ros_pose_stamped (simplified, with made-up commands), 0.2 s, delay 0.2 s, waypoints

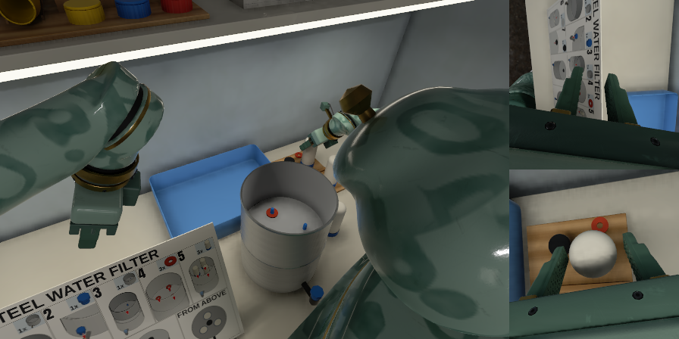R 556 -544 111, 57 -7 -82, -14 -99 -1, 67. L 416 191 431, 26 33 -91, 88 -46 9, 28. Base. Camera 91 196 784, 51 -51 -69, -68 -73 3
right_pose: {position: {x: 0.5562, y: -0.5444, z: 0.1105}, orientation: {x: 0.952, y: -0.067, z: 0.300, w: 0.017}}
right_gripper: {position: 0.0667}
left_pose: {position: {x: 0.4160, y: 0.1915, z: 0.4314}, orientation: {x: -0.830, y: -0.515, z: -0.203, w: 0.074}}
left_gripper: {position: 0.0279}
base: {forward: 0.0000, left: 0.0000, turn_left: 0.000}

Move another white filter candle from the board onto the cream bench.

right_pose: {position: {x: 0.5562, y: -0.5444, z: 0.1005}, orientation: {x: 0.952, y: -0.063, z: 0.301, w: 0.017}}
left_pose: {position: {x: 0.4158, y: 0.1917, z: 0.4316}, orientation: {x: -0.829, y: -0.516, z: -0.202, w: 0.071}}
base: {forward: 0.0001, left: 0.0000, turn_left: 0.001}
